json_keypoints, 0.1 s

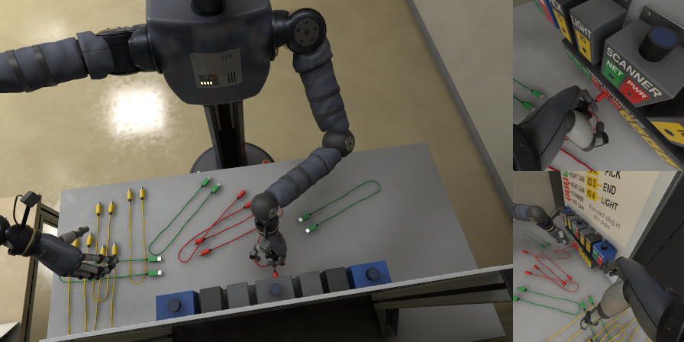R 493 -350 296, -28 37 -88, 79 61 0, 96, tips 15 -12 123, 21 106 124, 4 106 125, -13 107 122, -28 104 102. L 566 50 104, 31 -54 -78, -37 -83 43, 12, tips 17 -28 106, 17 -66 107, 7 -44 74, -10 -40 66, -21 -39 59. Base. Camera 709 6 1108, -40 7 -91, 15 99 1
{"right": {"points": [527.1, -394.5, 401.7, 447.0, -385.4, 295.5, 538.8, -314.5, 295.8], "thumb": [14.9, -12.0, 123.1], "index": [21.1, 105.7, 124.2], "middle": [4.0, 106.3, 125.3], "ring": [-12.5, 106.7, 121.6], "little": [-28.1, 104.4, 102.2]}, "left": {"points": [529.5, 114.5, 198.3, 560.3, 36.6, 110.9, 572.0, 62.7, 97.5], "thumb": [17.3, -28.5, 106.0], "index": [17.4, -66.2, 107.0], "middle": [6.6, -43.9, 74.0], "ring": [-9.7, -40.3, 65.9], "little": [-21.2, -39.4, 59.3]}, "base": [0.0, 0.0, 0.000]}

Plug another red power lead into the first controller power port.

{"right": {"points": [527.1, -394.7, 401.8, 447.0, -385.6, 295.6, 538.8, -314.7, 295.8]}, "left": {"points": [527.2, 94.3, 204.8, 547.7, 17.9, 113.3, 563.0, 41.5, 102.0], "thumb": [17.3, -27.5, 106.0], "index": [17.4, -66.2, 108.1], "middle": [5.6, -43.9, 74.0], "ring": [-9.7, -40.3, 66.9], "little": [-21.2, -39.4, 60.3]}}
